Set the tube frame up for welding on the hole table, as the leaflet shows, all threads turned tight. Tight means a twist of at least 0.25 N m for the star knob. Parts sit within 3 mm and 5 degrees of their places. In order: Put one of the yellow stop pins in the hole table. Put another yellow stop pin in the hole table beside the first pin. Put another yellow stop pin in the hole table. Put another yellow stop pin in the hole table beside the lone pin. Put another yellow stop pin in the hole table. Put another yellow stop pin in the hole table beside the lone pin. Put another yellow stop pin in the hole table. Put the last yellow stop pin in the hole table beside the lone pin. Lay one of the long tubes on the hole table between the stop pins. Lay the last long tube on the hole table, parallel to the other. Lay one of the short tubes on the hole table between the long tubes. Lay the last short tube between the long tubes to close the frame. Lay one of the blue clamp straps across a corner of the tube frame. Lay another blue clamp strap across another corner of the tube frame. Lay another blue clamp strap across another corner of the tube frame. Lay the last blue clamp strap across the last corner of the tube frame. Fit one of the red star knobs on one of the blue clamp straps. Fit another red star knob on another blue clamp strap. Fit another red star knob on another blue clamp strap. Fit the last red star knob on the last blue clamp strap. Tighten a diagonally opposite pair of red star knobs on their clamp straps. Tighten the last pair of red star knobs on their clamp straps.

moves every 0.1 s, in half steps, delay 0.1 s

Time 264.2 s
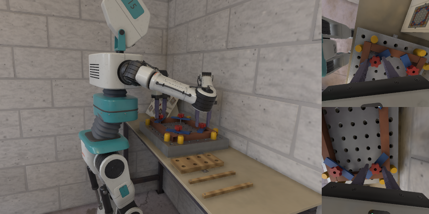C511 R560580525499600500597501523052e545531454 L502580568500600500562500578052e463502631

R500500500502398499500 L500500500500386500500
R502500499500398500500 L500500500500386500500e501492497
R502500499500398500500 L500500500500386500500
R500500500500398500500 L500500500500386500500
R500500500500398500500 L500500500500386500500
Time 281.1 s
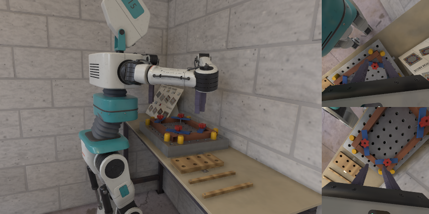C511 R553557511500600500558500581052e542510439 L486557573500600500509500600052e451490639

done
